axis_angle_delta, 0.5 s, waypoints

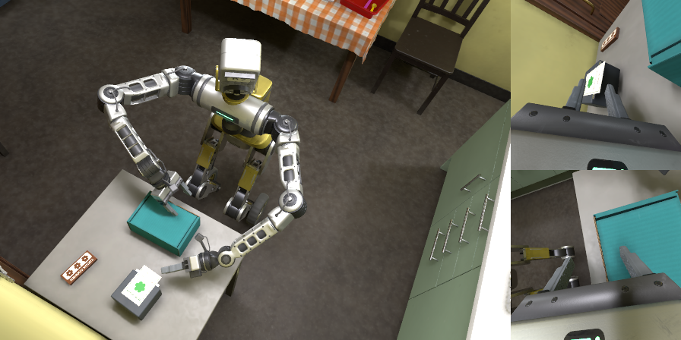R 436 11 100, -5 54 -84, 100 2 -4, 84. L 671 108 96, 62 -75 -21, -31 0 -95, 36. Base. Camera 926 419 1435, -49 -15 -86, -47 88 11

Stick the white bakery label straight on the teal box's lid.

right position: 0.0 0.0 -0.2; rotation: -0.31 0.95 -0.07 0.5; gripper: 8.4
left position: 0.3 -0.5 -0.8; rotation: 0.22 -0.94 -0.27 3.7
base: 0.0 0.0 0.0
